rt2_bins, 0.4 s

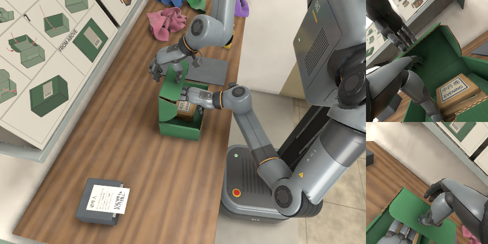R 533 10 223, 4 0 -100, 100 -8 4, 48, tips 17 13 124, 26 78 124, 6 78 125, -15 78 121. L 473 19 98, 54 -6 -84, -83 7 -55, 96, tips 17 31 110, 31 -126 109, 6 -127 111, -20 -127 108. Base. Camera 424 581 808, 5 -56 -83, -99 -11 2

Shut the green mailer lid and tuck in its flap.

0 129 129 126 128 128 128 123 128 129 128 128 128 128 128 128 128 128 128 128 128 128 128 129 129 128 0 128 129 127 128 128 128 128 128 127 128 129 128 128 128 128
